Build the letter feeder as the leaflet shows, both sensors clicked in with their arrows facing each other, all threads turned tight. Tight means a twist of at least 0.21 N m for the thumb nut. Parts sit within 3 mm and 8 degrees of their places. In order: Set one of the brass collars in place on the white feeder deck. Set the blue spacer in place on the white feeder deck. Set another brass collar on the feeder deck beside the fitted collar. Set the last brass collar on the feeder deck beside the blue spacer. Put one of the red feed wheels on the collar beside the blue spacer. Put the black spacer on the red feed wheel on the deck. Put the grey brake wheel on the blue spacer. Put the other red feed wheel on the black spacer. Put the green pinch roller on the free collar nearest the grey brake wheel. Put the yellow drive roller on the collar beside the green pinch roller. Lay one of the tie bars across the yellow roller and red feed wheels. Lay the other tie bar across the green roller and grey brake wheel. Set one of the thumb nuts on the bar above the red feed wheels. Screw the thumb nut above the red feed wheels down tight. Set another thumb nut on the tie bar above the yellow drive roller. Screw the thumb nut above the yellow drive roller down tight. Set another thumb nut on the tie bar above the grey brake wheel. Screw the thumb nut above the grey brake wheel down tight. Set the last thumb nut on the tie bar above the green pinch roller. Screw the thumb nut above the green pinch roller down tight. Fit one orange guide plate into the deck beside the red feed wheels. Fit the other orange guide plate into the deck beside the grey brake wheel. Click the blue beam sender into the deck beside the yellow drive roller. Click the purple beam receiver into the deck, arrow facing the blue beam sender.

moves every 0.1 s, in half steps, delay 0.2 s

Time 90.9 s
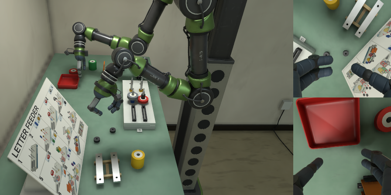C534 R417674571501600500495501600077t500453645i512546647m488546646e498623572 L475647438500600500421500438032t500525630i512476631m488476631e567627456

R431518605501516501500
R448524577500512503500
R470532548501508501500
R488526522
hold
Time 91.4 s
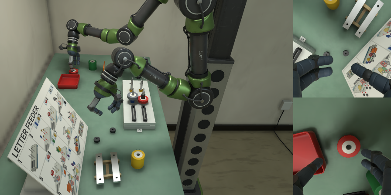C534 R403679592501600499506501600077t500453645i512546647m488546646e484614582 L475647438500600500421500438032t500525630i512476631m488476631e567627456

hold
hold
hold
hold
hold
R500498497
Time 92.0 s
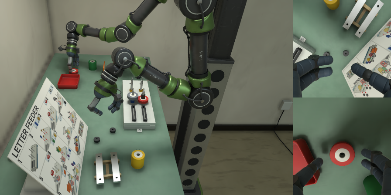C534 R402682594500600500507500600077t500453645i512546647m488546646e483613582 L475647438500600500421500438032t500525630i512476631m488476631e567627456

hold
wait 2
R501508499t500505500i500496500m500495500
R503518500500500503500
R503526500t500505500i500496500m500495500
R503526500t500505500i500495500m500495500
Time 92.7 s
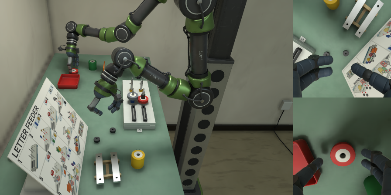C534 R401682594500600500507500600076t500453645i512546647m488546646e483613582 L475647438500600500421500438032t500525630i512476631m488476631e567627456

R501520499500500500500t500505500i500495500m500495500
Rt500505500i500495500m500495500
R501504499t500505500i500495500m500495500
Rt500505500i500495500m500495500
Rt500505500i500495500m500495500
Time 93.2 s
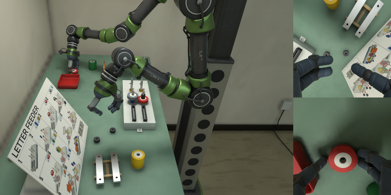C534 R401687594500600500507500600059t500462645i512538647m488538646e482613582 L475647438500600500421500438032t500525630i512476631m488476631e567627456

R503492497t500505500i500495500m500495500
R507470493t500503500i500497500m500498500
R516446482500498500500t500510498i500493498m500493499
R539440454500494500500t500516496i500488497m500489498
R563448425500488500500t500517495i500487497m500487497
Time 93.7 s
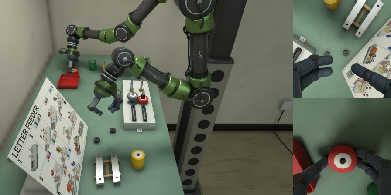C534 R402685593500600500507500600053t500465646i512535647m488534647e484614581 L475647438500600500421500438032t500525630i512476631m488476631e567627456

R581460406500484500500t500517496i500486497m500486497
R586466397500484500500i500485497
R587470396499484499500
R587472396499484499500
R589472397499484499500
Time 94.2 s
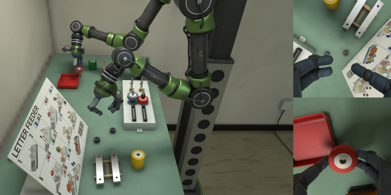C534 R414675579499600500499500600050t500467645i512535647m488534646e497622573 L475647438500600500421500438032t500525630i512476631m488476631e567627456

R590472398500484500500
R595472402499482499500
R598472405499482499500
R601472411499484499500
R604472413499484499500
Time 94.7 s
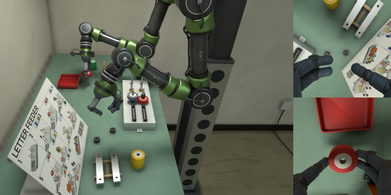C534 R435669554499600500486499599050t500467645i512535647m488534646e519629564 L475647438500600500421500438032t500525630i512476631m488476631e567627456

R607472419499484499500
R610470424499482499500
R613470427499482499500
R616472433499484499500
R618472437499484499500
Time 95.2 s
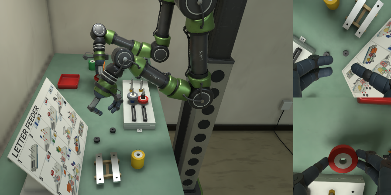C534 R457663536499600500473499596050t500467645i512535647m488534646e537630564 L475647438500600500421500438032t500525630i512476631m488476631e567627456

R621472442499484499500
R624472445499484499500
R624472448499484499500
R625474449499484499500
R625474449499484499500
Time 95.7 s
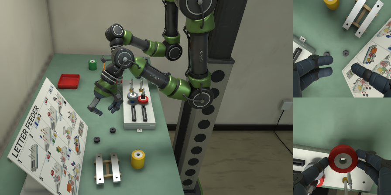C534 R483657523499600500462499592050t500467645i512535647m488534646e553628573 L475647438500600500421500438032t500525630i512476631m488476631e567627456

R622474449499484499500
R614478452499484499500
R588496464499488499500
R557514476
R529518489
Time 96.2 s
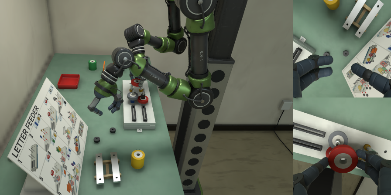C534 R508651512499600501451499587050t500467645i512535647m488534646e554625588 L475647438500600500421500438032t500525630i512476631m488476631e567627456

R513512495499498499500
hold
hold
hold
hold
